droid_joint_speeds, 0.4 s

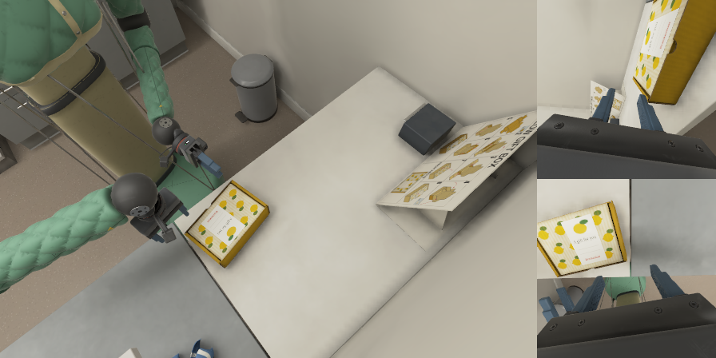R joints 27 43 -54 121 46 -99 63, 551 -171 189, 0 -1 -100, -5 -100 1, 80. L joints -22 10 -32 114 -75 -32 -15, 517 31 128, 98 -5 -18, -18 1 -98, 40. Torso joints 945. Base. Camera 961 -180 967, -32 30 -90, 81 58 -10

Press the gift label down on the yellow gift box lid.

[0.00, 0.00, 0.00, 0.00, 0.00, 0.00, 0.00, 0.28, -0.12, 0.24, 0.13, 0.29, 0.26, 0.01, -0.09, 0.26, 0.000, 0.000, 0.000, 0.000]
